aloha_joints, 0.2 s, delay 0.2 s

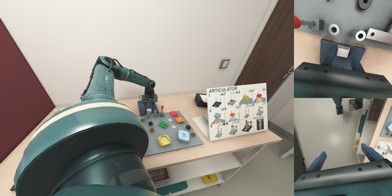R joints 137 37 -105 100 -51 98 -119, 390 -148 372, 0 0 -100, 0 100 0, 110. L joints -44 108 10 79 113 -59 62, 387 581 37, 0 0 -100, -94 33 0, 45. Torso joints 423. Base. Head 60 32. Camera 75 77 512, 42 73 -53, 86 -50 0
[-0.774, 1.881, 0.171, 1.377, 1.965, -1.024, 1.078, 0.41, 2.386, 0.639, -1.828, 1.737, -0.897, 1.716, -2.079, 1.00, 0.423, 0.000, 0.000, 0.000, 1.044, 0.564]

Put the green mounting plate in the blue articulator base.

[-0.304, 1.814, -0.065, 1.597, 1.811, -1.200, 1.076, 0.60, 2.385, 0.639, -1.828, 1.738, -0.898, 1.716, -2.079, 1.00, 0.423, 0.000, 0.000, 0.000, 1.042, 0.564]
